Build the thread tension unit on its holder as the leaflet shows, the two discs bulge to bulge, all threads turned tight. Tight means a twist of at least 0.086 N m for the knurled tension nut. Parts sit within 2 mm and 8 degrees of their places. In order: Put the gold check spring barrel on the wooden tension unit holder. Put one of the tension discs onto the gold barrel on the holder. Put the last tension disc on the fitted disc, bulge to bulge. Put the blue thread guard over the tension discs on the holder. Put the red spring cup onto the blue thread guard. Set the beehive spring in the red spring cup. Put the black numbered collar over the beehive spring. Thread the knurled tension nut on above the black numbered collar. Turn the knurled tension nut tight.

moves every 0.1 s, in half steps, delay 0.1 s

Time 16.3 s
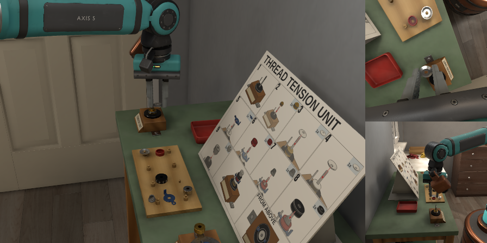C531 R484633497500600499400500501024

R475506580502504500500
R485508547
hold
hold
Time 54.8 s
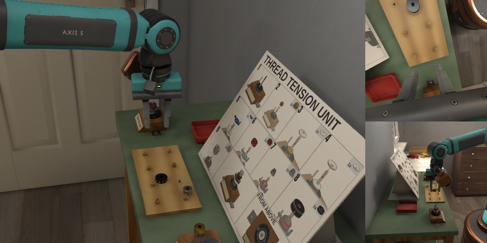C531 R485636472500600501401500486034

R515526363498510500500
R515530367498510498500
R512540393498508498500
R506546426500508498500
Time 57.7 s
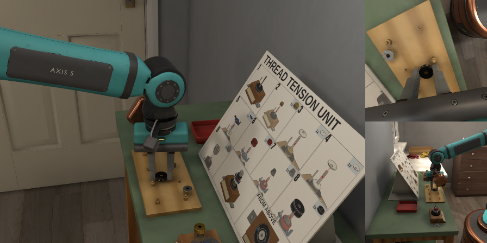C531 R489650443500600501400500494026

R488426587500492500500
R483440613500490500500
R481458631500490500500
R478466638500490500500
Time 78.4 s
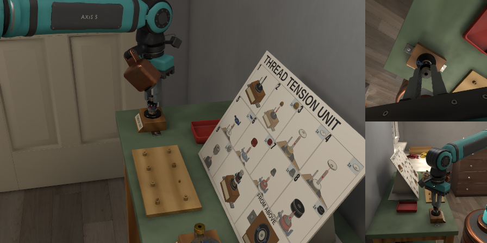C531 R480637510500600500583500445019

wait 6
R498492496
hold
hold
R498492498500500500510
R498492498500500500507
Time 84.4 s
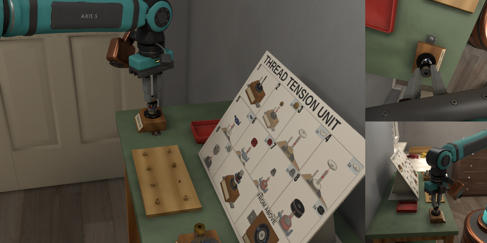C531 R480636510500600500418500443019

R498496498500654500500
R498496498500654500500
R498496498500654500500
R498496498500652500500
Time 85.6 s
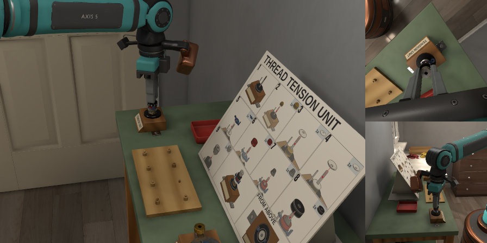C531 R480636510500600500543500590019

R498494498500652500500
R498494498500654500500
R498494498500654500500
R498494498500654500500
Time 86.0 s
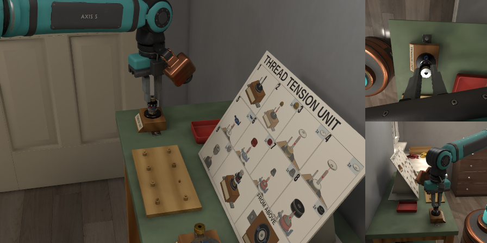C531 R480636510500600501592500539019

R498494498500654500500
R498494498500628502500
R498494498500584502500
hold
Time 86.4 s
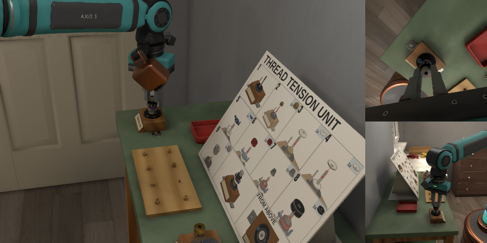C531 R480636510501600500591500459019

hold
hold
hold
hold
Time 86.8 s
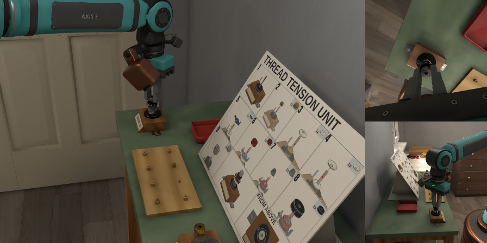C531 R480636510500600500582500443019

R498494498500500498510
R498494498500500498507
hold
hold
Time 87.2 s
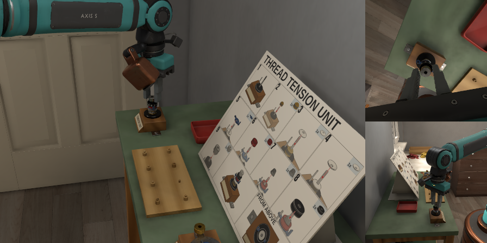C531 R480636509500600500582500443026

R498498498500476500500
R498498498500430500500
R498498498500388500500
R498498498500362500500
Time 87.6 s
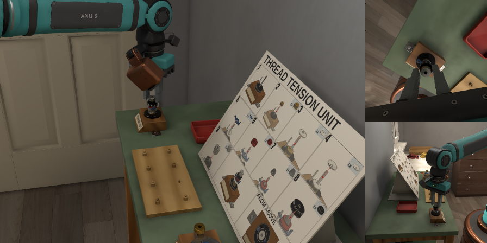C531 R480636509500600500592500460026

R498498500500352500500
R498496500500348500500
R498496500500346498500
R498496498500346498500
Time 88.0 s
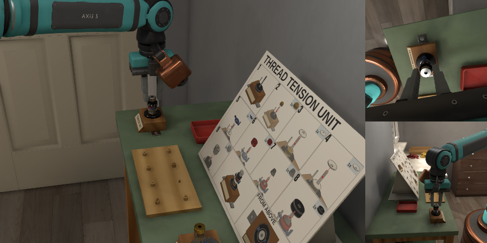C531 R480636510500600500588500547026

R498498498500346498500
R496498498500346498500
R498498498500346500500
R498496498500346500500
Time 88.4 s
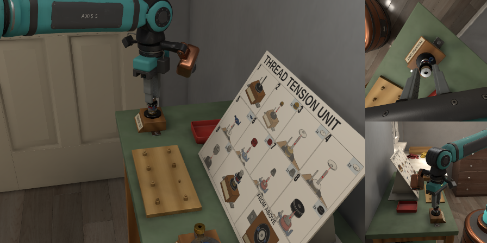C531 R480636510500600500534500594026

R498496498500346500500
R498496498500346500500
R496496498502348500500
R498498498502348500500
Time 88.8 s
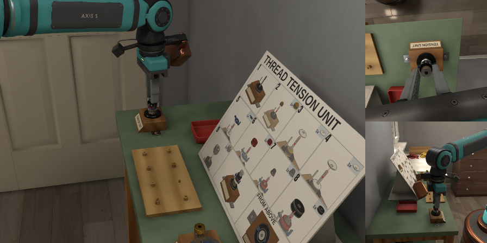C531 R480636510500600500452500588026

R498498498502348500500
R498498498500346498500
R498496500500346498500
R498496500500346500500
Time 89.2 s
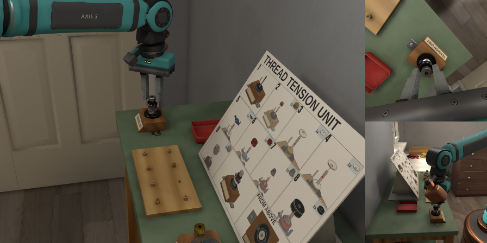C531 R480636509500600500403500524026

R498496500500346500500
R498498498500346500500
R498498498500346500500
R498496498500346500500
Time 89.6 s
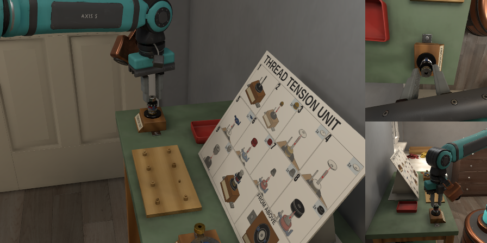C531 R480636510500600501424501435026

R498496498498348498500
R498496498498348498500
R498498498500348498500
R498498500500346500500
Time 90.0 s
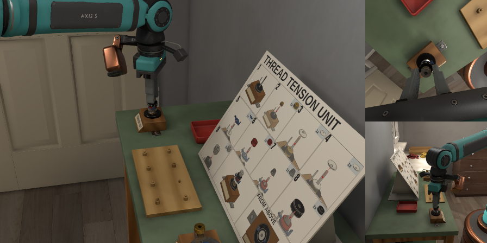C531 R480636509500600500486501401026

R498498500500370500500
R498496498498416500500
hold
R498496498500486500500
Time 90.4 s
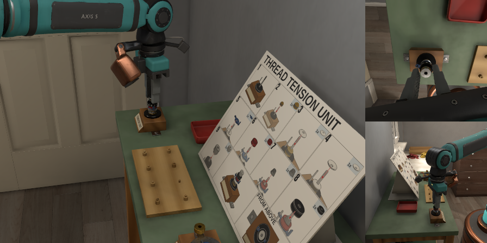C531 R480636510500600500549500413026

R498498500500496500488
hold
hold
R498498498
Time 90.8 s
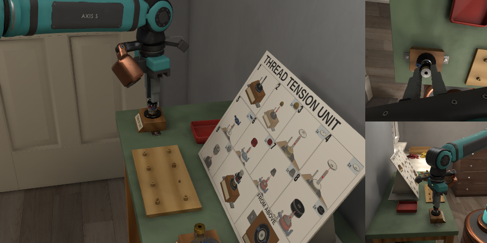C531 R480636510500600500552500415019

R498498498500526500500
R498498498500570500493
R498498498500612500504
R498498498500638500500
R498498498500648500500
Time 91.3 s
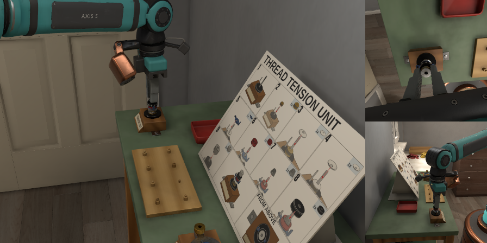C531 R480636510500600500527500404019

R498498498500652500500
R498498498500654500500
R498498498500654500500
R498496498502654500500
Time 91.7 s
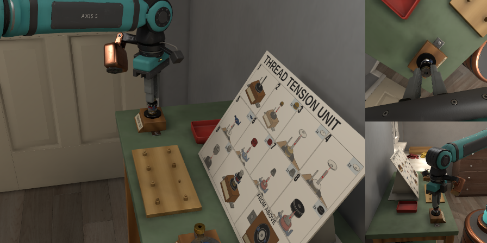C531 R480636510500600500448500415019

R498496498502654500500
R498496498502654500500
R498496498500652500500
R498496498500652500500
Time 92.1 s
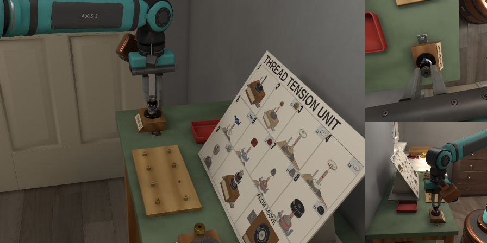C531 R480636510500600500400500492019

R498496498500654500500
R498496498500654500500
R498496498500654500500
R498496498500654500500
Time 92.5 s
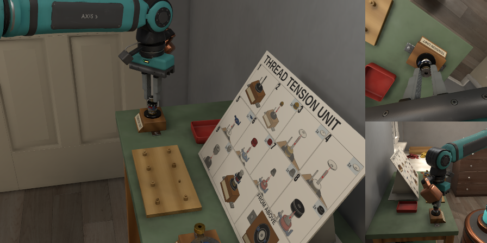C531 R480636510500600500421500561019

R498496498500654500500
R498496498500654500500
R498496498500652500500
R498496498500652500500
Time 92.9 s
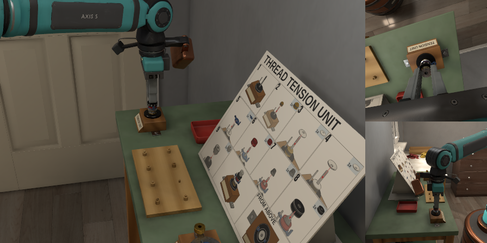C531 R480636510500600501492499600019

R498496498498654500500
R498496498498654500500
R498496498498654500500
R498496498500654500500
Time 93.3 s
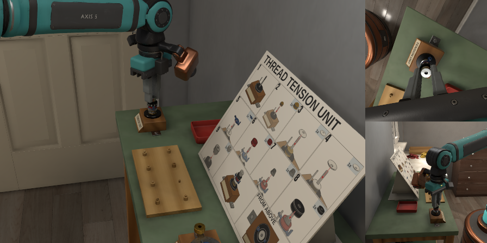C531 R480636510500600501569499573019

R498496496500654500500
R498496496500654502500
R498496496500652502500
R498496496500628502500
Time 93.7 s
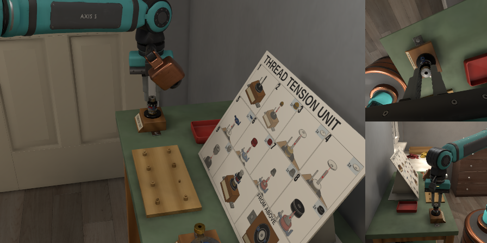C531 R480636510501600501600499497019

R498496498500584502500
hold
hold
hold
